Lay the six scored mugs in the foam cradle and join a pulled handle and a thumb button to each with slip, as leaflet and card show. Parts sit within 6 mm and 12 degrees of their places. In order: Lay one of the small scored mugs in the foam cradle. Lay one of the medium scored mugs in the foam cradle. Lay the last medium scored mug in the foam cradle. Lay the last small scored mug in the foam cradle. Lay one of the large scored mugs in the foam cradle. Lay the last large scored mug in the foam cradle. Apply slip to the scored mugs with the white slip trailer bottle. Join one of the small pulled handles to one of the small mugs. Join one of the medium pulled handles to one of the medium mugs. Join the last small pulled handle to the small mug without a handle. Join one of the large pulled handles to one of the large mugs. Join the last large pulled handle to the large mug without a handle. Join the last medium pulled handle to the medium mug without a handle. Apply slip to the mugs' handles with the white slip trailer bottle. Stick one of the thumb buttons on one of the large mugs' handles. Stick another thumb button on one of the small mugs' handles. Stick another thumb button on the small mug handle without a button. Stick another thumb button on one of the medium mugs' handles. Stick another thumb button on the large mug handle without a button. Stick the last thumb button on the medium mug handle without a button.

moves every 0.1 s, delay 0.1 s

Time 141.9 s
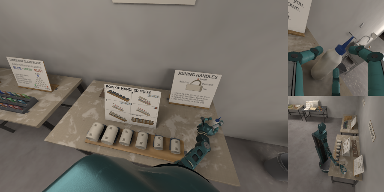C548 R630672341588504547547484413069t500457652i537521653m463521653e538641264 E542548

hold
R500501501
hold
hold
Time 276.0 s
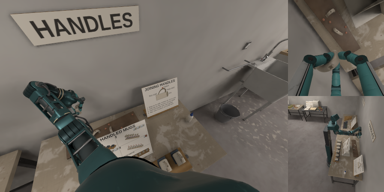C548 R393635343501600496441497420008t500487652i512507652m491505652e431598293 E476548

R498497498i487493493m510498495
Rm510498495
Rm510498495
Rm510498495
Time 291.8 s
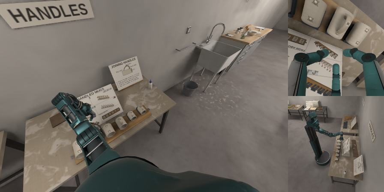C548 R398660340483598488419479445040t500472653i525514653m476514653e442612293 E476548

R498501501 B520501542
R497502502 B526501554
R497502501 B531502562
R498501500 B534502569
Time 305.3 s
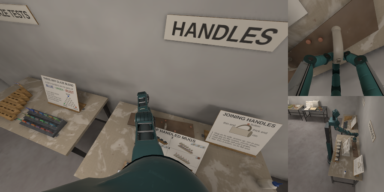C548 R502698371505598521474481595008t500488651i510506651m489507652e499614315 E518548

R473511482502476494500t499507496i489498495m515490490
R471509478502474495500t499507496i489498495m515490490
R471507474502472496500t499507496i489498495m515490490
R472505472502471497500t499507497i489498496m515490491
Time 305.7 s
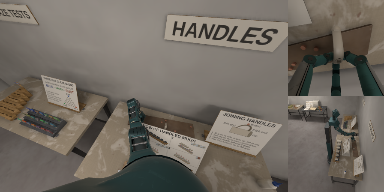C548 R490702363505597525440482578008t500488651i510506652m489507652e491628301 E518548

R474502470501472498500t499507497i489498496m515490491
R475499469500472499500t499507497i489498495m515490490
R476498468500472499500t499507497i489498495m515490491
R478497466500471499500t499507496i489498494m515490490
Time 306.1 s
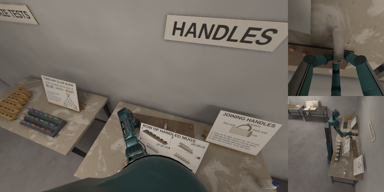C548 R478703349496596527412484545008t500488651i510506652m489507652e489640283 E518548

R481496465500471499500t499507496i489498495m515490490
R483495464500472498500t499507496i489499495m515490490
R484494464500472497500t499507497i489499495m515490490
R485494465500472497500t499507497i489499495m515490490
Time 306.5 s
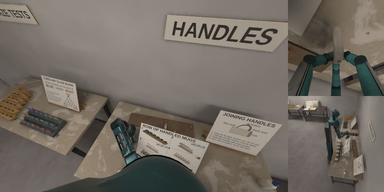C548 R469700333488597523401487503008t500488651i510506652m489507652e491646266 E518548

R487494465500472497500t499507497i489499495m515490490
R488493465501472496500t499507496i489499495m515490490
R490493465502472496500t499507496i489499495m515490490
R491493466502472496500t499507496i489499495m515490490
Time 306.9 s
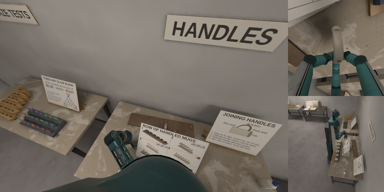C548 R463697318485597518408493461008t500488651i510506652m489507652e497649252 E518548

R493493466502472496500t499507497i489499495m515490490
R494493467503472496500t499507497i489499495m515489490
R495492468503472497500t499507497i489499495m515489490
R496492469502472497500t499507496i489499495m515489490
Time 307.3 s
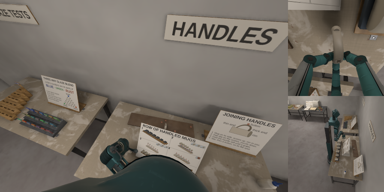C548 R460694303484598516433501425008t500488651i510506652m489507652e507649242 E518548

R498492470502472496500t499507496i489499495m515489490
R500492470502472496500t499507496i489499495m515489490
R502493470500472496500t499507497i489499495m515489490
R504493471499472495500t499507497i489499495m515489490
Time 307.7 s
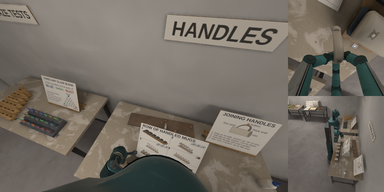C548 R460690289485598512471507405008t500488651i510506652m489507652e519647237 E518548

R508493471497472494500t499507497i489499495m515489490
R511494471495473493500t499507497i489499495m515489490
R515495472492474492500t499507497i489500495m515489490
R517495473489475492500t499507497i489500496m515489490
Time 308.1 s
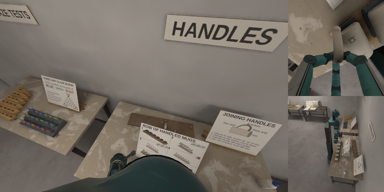C548 R464688276492600501514502401008t500488651i510506652m489507652e530645235 E518548

R517494475487477493500t499507497i489500496m515489490
R517494477486477493500t499507496i489500495m515489490
R514495481488478495500t499507496i489500495m515489490
R510495485489480498500t499507496i489500495m515489490
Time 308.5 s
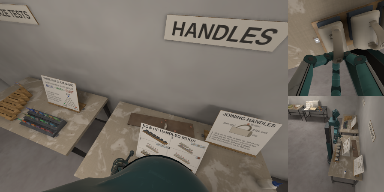C548 R471685265506598482547482413008t500488651i510506652m489507652e533643230 E518548

R507497489491483500500t499507497i489500496m515489490
R504500493493486502500t499507497i489500496m515489490
R501504495496490503500t499507497i489500496m515489490
R499508497498494503500t499507497i489500495m515489490
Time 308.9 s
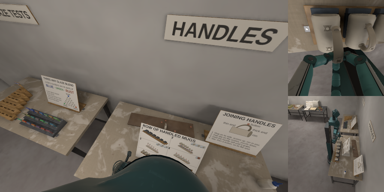C548 R474684260510596473566473430008t500488651i511506652m489507652e530642225 E518548

R499506499499497502500t499507496i489500495m515489490
Rt499507496i489500495m515489490
Rt499507497i489500496m515489490
Rt499507497i489500496m515489490
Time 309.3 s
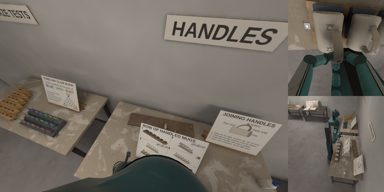C548 R474686259509596472570474433008t500488651i510506652m489507652e530642223 E518548

R499501500t499507497i489500496m515489490
R495506500500501499500t499507496i489500495m515489490
R490512502499502499500t499507496i489500495m515489490
R491512502499502500500t499507496i489500495m515489490
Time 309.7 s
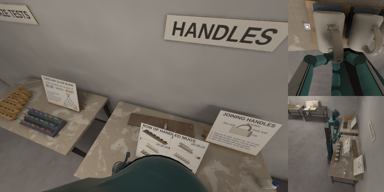C548 R472688259510595472569473433008t500488651i510506652m489507652e530642224 E518548

R496508501t499507497i489500496m515489490
R500505500t499507497i489500496m515489490
R501504500t499507497i489500496m515489490
Rt499507497i489500496m515489490
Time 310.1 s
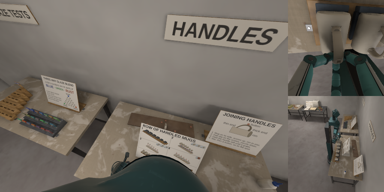C548 R471691260509595471568473432008t500488651i510506652m489507652e529643226 E518548

Rt499507497i489500496m515489490
Rt499507497i489500496m515489490
Rt499506497i489500496m515489490
Rt499506497i489500496m515489490
Rt499506497i489500496m515489490
Rt499506497i489500496m515489490
Rt499506497i489500496m515489490
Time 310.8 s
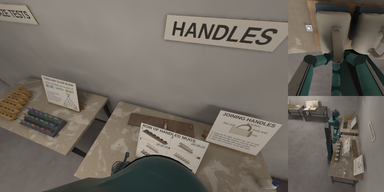C548 R471692260509595471568473432008t500488651i510506652m489507652e529643226 E518548

Rt499506497i489500496m515489490
Rt499506497i489500496m515489490
Rt499506497i489500496m515489490
Rt499506497i489500496m515489490
Rt499506497i489500496m515489490
Rt499506497i489500496m515489490
Rt499506497i489500496m515489490
Rt499506497i489500496m515489490
Rt499506497i489500496m515488490
Rt499506497i489500496m515488490
Rt499506497i489500496m515488490
Rt499506497i489500496m515488490
Rt499506497i489500496m515488490
Rt499506497i489500496m515488490
Rt499506497i489500496m515488490
Rt499506497i489500496m515488490
Rt499506497i489500496m515488490
Rt499506497i489500495m515488490
Rt499506497i489501495m515488489
Rt499506497i489501496m515488490
Rt499506497i489501496m515488490
Rt499506497i489501496m515488490
Rt499506497i489501496m515488490
Rt499506497i489501496m515488490
Rt499506497i489501496m515488490
Rt499506497i489501496m515488490
Rt499506497i489501496m515488490
Rt499506497i489501496m515488490
Rt499506497i489501496m516488490
Rt499506497i489501496m516488490
Rt499506497i489501496m516488490
Rt499506497i489501496m516488490
Rt499506497i489501495m516488489
Rt499506497i489501495m516488489
Rt499506497i489501496m516488489
Rt499506497i489501496m516488489
Rt499506497i489501496m516488489
Rt499506497i489501496m516488489
Rt499506497i489501496m516488489
Rt499506497i489501496m516488489
Rt499506497i489501496m516488489
Rt499506497i489501496m516488489
R500500500t499506497i489501496m516488489
Rt499506497i489501496m516488489
Rt499506497i489500496m516488489
Rt499506497i489500496m516488489
Rt499506497i491499496m514489490
Rt500503499i495500498m507495496
Rt500499500i501500500m500500501
Rm499500500
Rt500498500i502501500m499501500
Rt500498500i502501500m499501499
Rt500496500i504502500m497502499
Rt500489500i510506500m491505499
Rt500487500i511507500m489506500
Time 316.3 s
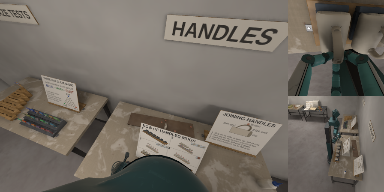C548 R471692260509595471568473432016t500484651i514508652m485509652e529643226 E518548

Rt500490501i509505501
hold
Rt500498501
hold
hold
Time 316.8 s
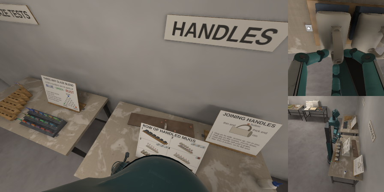C548 R471692260509595471568473432040t500472652i524514653m475514652e529643226 E518548

R501501499
hold
R500499499
R499494499
R500489500
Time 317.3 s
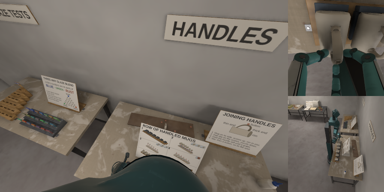C548 R471692259509595471568473432040t500472653i524514653m475514652e530643226 E518548

R500485500
R500482500
R500482500
R500485500
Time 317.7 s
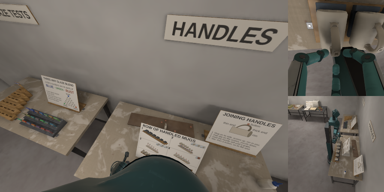C548 R471685259509595471568473432040t500472653i524514653m475514652e529643226 E518548

R500490500
hold
hold
R499497502499500497500t500501500i499500500
